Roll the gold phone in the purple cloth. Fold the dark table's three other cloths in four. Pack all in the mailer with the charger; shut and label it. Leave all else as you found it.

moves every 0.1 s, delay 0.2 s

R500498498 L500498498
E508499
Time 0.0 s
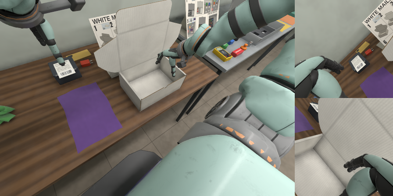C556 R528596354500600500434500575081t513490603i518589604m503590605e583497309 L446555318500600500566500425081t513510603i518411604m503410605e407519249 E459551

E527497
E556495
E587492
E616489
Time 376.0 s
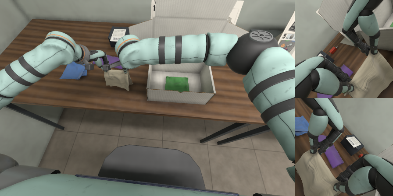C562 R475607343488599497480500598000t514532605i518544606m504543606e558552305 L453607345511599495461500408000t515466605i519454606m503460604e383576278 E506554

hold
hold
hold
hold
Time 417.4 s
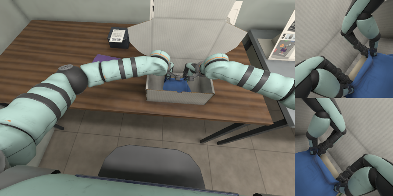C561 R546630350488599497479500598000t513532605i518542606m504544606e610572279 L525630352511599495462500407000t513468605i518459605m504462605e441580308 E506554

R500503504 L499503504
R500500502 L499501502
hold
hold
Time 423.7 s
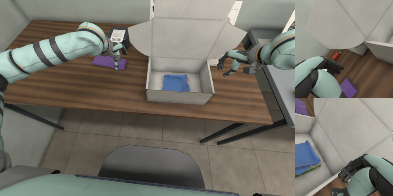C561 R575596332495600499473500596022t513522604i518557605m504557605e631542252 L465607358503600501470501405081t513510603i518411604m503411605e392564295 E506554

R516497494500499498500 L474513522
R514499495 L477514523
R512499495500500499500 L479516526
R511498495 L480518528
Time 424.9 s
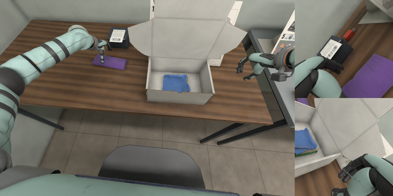C561 R589596327500600499471500596022t513522604i518557605m504557605e633536243 L442626386501600501472501404081t513510603i518411604m503411605e400571299 E506554

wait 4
L500498499
hold
hold
hold
Li499500500m500505500
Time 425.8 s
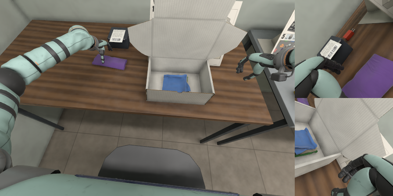C561 R589596327500600499471500596022t513522604i518557605m504557605e633536243 L442626386501600501472501404081t513510603i518411604m503411605e400571299 E506554

Li497500500m500522496
Lt500501500i496500500m501547477
Li496500500m502546463
Lm501529465
Lm500509480
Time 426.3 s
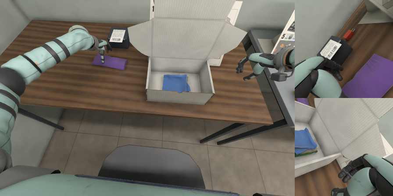C561 R589596327500600499471500596022t513522604i518557605m504557605e633536243 L442626386501600501472501404065t512511603i514411604m504454587e400571299 E506554

Lm501502493
Lm501501495
hold
hold
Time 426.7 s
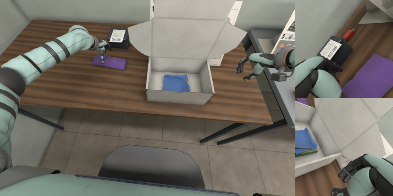C561 R589596327500600499471500596022t513522604i518557605m504557605e633536243 L442626386501600501472501404060t512511603i513413604m505463566e400571299 E506554

hold
L500504500
L500510501500499500500
L499519501
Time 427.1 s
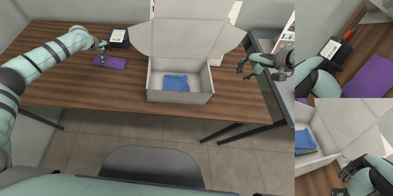C561 R589596327500600500471500596022t513522604i518557605m504557605e633536243 L442627386501600501472501404060t512511603i513413604m506464563e400571299 E506554

L500525500
L499521500
L500513499
L500506499
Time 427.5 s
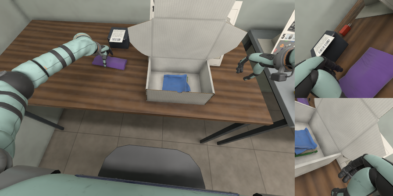C561 R589596327500600499471500596022t513522604i518557605m504557605e633536243 L442636387501600501473501404060t512511603i513413604m506464563e403576299 E506554

hold
L499498499
hold
hold
hold
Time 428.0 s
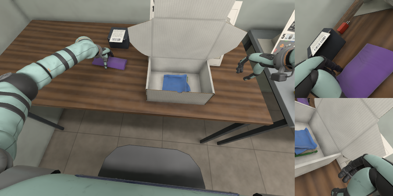C561 R589596327500600499471500596022t513522604i518557605m504557605e633536243 L442638387501600501473501404060t512511603i513413604m506464563e404577299 E506554

hold
L500499498
L500501498
L500502499
L500502499
L499501499
hold
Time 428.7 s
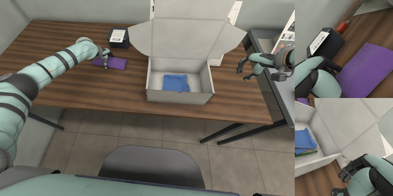C561 R589596327500600500471500596022t513522604i518557605m504557605e633536243 L442639387501600501473501404060t512511603i513413604m506464563e405577299 E506554

L500499499
hold
L500500499
hold
Li500498499
hold
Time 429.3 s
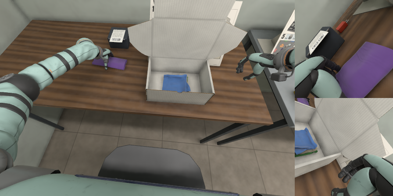C561 R589596327500600500471500596022t513522604i518557605m504557605e633536243 L442640387500600501473501404060t512511603i513413604m506464563e405578299 E506554

R499498499 L500500499t501499500
Li500497499
Li500496499
hold
Li500497499
Lt500492502i500503501
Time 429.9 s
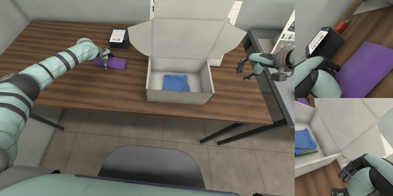C561 R589595327500600500471500596022t513522604i518557605m504557605e633536243 L442640387500600501473501404061t513511603i513410604m506464563e405578299 E506554

Lt500488498i500509501
L499500499t500484493i500513498
Lt500488494i500513493
Lt500493495i500507495
L500499499i500505501
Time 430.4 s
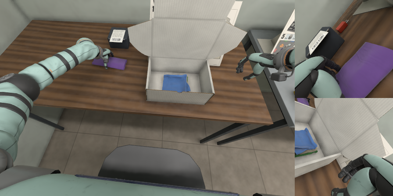C561 R589595327500600500471500596022t513522604i518557605m504557605e633536243 L442640387500600501473501404046t513500600i513419603m506464563e405578299 E506554

Lt500491498i500509502m500500498
L500498498t500489498i501514501m500500497
L500500499t500488498i501516500
Li501517500m500500497
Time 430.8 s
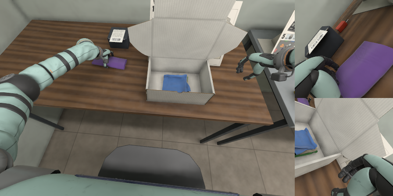C561 R589595327500600500471500596022t513522604i518557605m504557605e633536243 L442641386501600501473501404044t513497597i512417600m506464562e405578299 E506554

Lm500500497
L500500499
Lm500500497
hold
Lm500500497
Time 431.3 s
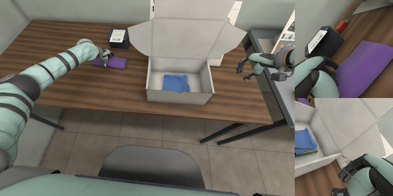C561 R589595327500600500471500596022t513522604i518557605m504557605e633536243 L442641387501600502473502404042t514495597i512416600m506464557e405578299 E506554

L499501499
Lm500500498
Lm500499498
L500500499
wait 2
L499501499
hold
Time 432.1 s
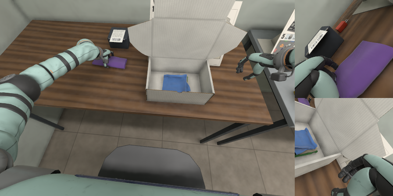C561 R589595327500600500471500596022t513522604i518557605m504557605e633536243 L442641387501600502473502404043t514495597i512416600m506463553e405578299 E506554

L499500499
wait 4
L500501499
hold
hold
L500496499
L500494499
L499491499
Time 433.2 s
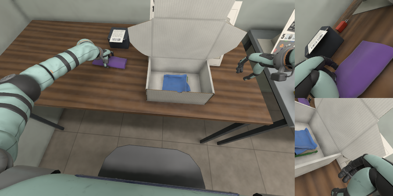C561 R589595327500600499471500596022t513522604i518557605m504557605e633536243 L442641387501600501473501404043t514495597i512416600m506463553e405578299 E506554

L499489499
L500489498
L500489498
L500490499
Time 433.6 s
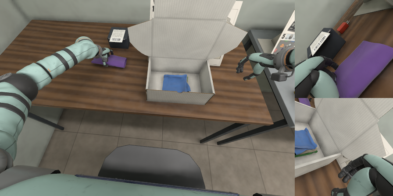C561 R589595327500600500471500596022t513522604i518557605m504557605e633536243 L442637386500600501473501404043t514495597i512416600m506463553e404577299 E506554

L500491499
L499493499
L499496499
hold
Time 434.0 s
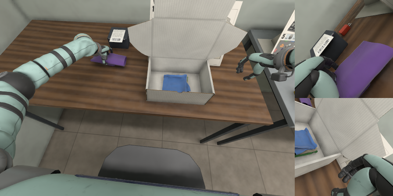C561 R589595327500600499471500596022t513522604i518557605m504557605e633536243 L442634386501600501473501404043t514495597i512416600m506463553e403575299 E506554

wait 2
L500497498
L500495496
L499493494500499500500
L498491491
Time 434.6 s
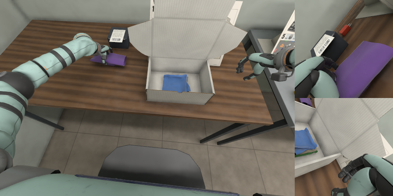C561 R589595327500600499471500596022t513522604i518557605m504557605e633536243 L442634386501600501473501404043t514495597i512416600m506463553e402575298 E506554

L499489489500499500500
L499487487
L499486487500499500500
L499486487500498500500
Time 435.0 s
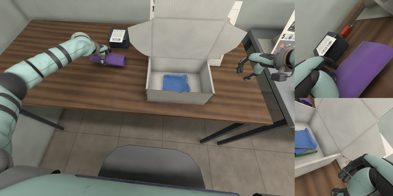C561 R589595327500600499471500596022t513522604i518557605m504557605e633536243 L441630382500600501474501403043t514495597i512416600m506463553e398573296 E506554

L499487486
L500487486500499500500
L500486486
L500486486500499500500
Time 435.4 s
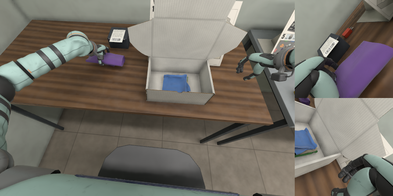C561 R589595327500600499471500596022t513522604i518557605m504557605e633536243 L441625376500600502476502403043t514495597i512416600m506463553e393571293 E506554

L501486486500498500500
L501487485
L501487485500499500500
L502486485500498500500
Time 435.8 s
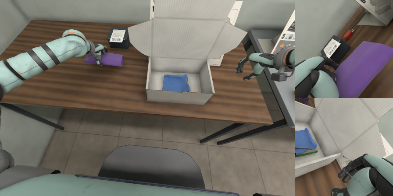C561 R589595327500600499471500596022t513522604i518557605m504557605e633536243 L442620370500600502478502402043t514495597i512416600m506463553e389568290 E506554

L503486485
L503486485500499499500
L503486486500499499500
L504487486499499500500
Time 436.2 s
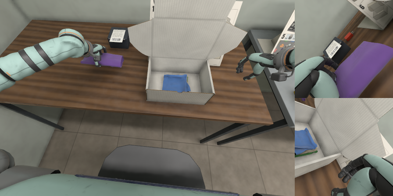C561 R589595327500600499471500596022t513522604i518557605m504557605e633536243 L443614364500600502481502402043t514495597i512416600m506463553e385565288 E506554

L503487486499498500500
L504487486500498500500
L505487487
L505487488500499500500
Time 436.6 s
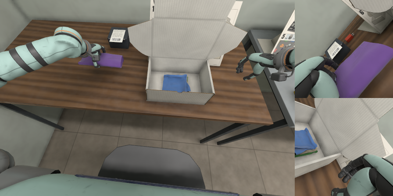C561 R589595327500600499471501596022t513522604i518557605m504557605e633536243 L444609358500600502483502401043t514495597i512416600m506463553e383562286 E506554

L504488489
L505489489500499500500
L506489490500498500500
L507488491
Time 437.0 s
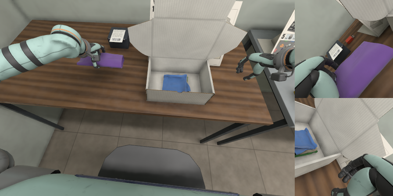C561 R589595327500600499471500596022t513522604i518557605m504557605e633536243 L447604353500600502485502401043t514495597i512416600m506463553e382559286 E506554

L508488491
L510489491500499500500
L512490491
L513489492500499500500
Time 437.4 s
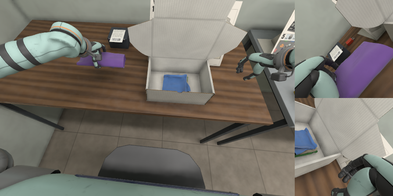C561 R589595327500600499471500596022t513522604i518557605m504557605e633536243 L451600350500600502487502401043t514495597i512416600m506463553e383557287 E506554

L514490492
L515490492
L516490493500499500500
L516490494
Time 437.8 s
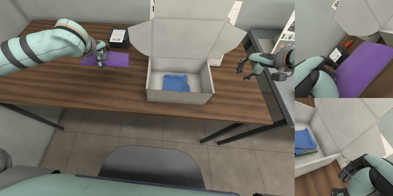C561 R589595327500600499471500596022t513522604i518557605m504557605e633536243 L457597347500600502487502401043t514495597i512416600m506463553e386557291 E506554

L514492494
L511493495
L508494497500499499500
L504496498
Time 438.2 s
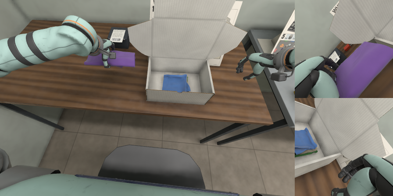C561 R589595327500600499471500596022t513522604i518557605m504557605e633536243 L463594345500600502488502401043t514495597i512416600m506463553e390556295 E506554

L501497499500500500500
hold
hold
hold
hold
